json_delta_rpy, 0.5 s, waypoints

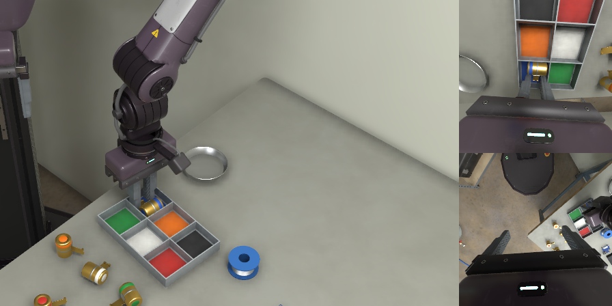R 304 49 239, 0 0 -100, 0 100 0, 110. L 303 276 20, 0 0 -100, 50 -87 0, 18. Camera 1186 176 976, -70 19 -69, 20 98 7

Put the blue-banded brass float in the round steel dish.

{"right": {"position": {"x": -0.2, "y": 0.0, "z": 0.0}}, "left": {"position": {"x": 0.1, "y": 0.2, "z": -1.8}, "rotation": {"roll": 0.0, "pitch": -0.1, "yaw": 0.0}, "grip": 0.07}}
